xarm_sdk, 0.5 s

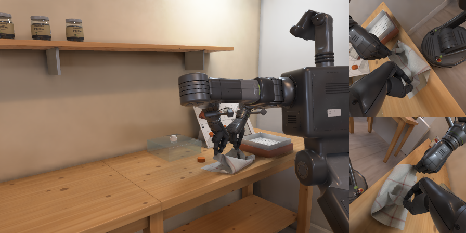R 310 241 767, 0 0 -100, -55 83 0, 0, tips 15 40 123, 17 54 124, 6 45 63, -10 43 56, -22 42 51. L 210 368 780, -17 30 -94, -46 82 34, 0, tips 15 -38 124, 16 -53 125, 7 -44 67, -10 -41 60, -21 -40 54. Base. Camera -890 727 1156, 97 -15 -18, -16 -99 -2
right.set_servo_cartesian([309.7, 240.6, 767.0, -179.8, 0.1, -146.4])
right.set_gripper_position(0)
right.move_thumb(15.2, 40.4, 123.1)
right.move_index(16.6, 54.1, 123.9)
right.move_middle(6.4, 45.2, 62.7)
right.move_ring(-10.4, 43.2, 55.8)
right.move_little(-21.9, 41.8, 51.2)
left.set_servo_cartesian([209.8, 368.3, 780.5, 160.1, -0.1, -150.5])
left.set_gripper_position(0)
left.move_thumb(14.9, -38.1, 124.4)
left.move_index(16.5, -52.6, 125.4)
left.move_middle(6.5, -44.3, 67.5)
left.move_ring(-10.1, -41.1, 59.9)
left.move_little(-21.2, -40.0, 54.4)
base.move(0.0, 0.0, 0.0)

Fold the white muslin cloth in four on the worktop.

right.set_servo_cartesian([304.2, 231.6, 772.0, -180.0, -1.0, -146.3])
right.move_thumb(15.7, 47.2, 120.8)
right.move_index(17.5, 48.1, 121.7)
right.move_middle(6.3, 44.4, 63.4)
right.move_ring(-10.7, 43.5, 55.5)
right.move_little(-21.4, 41.7, 51.2)
left.set_servo_cartesian([204.7, 361.8, 784.8, 164.0, -2.1, -149.6])
left.move_thumb(15.8, -42.7, 123.2)
left.move_index(17.4, -49.2, 123.9)
left.move_middle(6.5, -44.3, 67.6)
left.move_ring(-10.3, -41.1, 59.8)
left.move_little(-20.8, -40.0, 54.5)
